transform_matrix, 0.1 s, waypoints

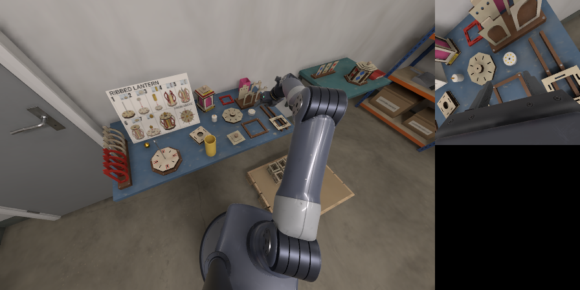R 731 167 135, 28 39 -88, 55 -82 -19, 69. Base. Camera 8 178 717, 52 19 -83, 35 -94 0
matrix: 0.789 0.548 0.278 0.731 0.430 -0.816 0.386 0.167 0.438 -0.185 -0.880 0.135; gripper: 0.069
base: 0.000 0.000 0.000

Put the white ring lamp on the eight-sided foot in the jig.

matrix: 0.633 0.661 0.402 0.779 0.555 -0.750 0.359 0.206 0.539 -0.004 -0.842 0.067
base: 0.000 -0.001 0.000
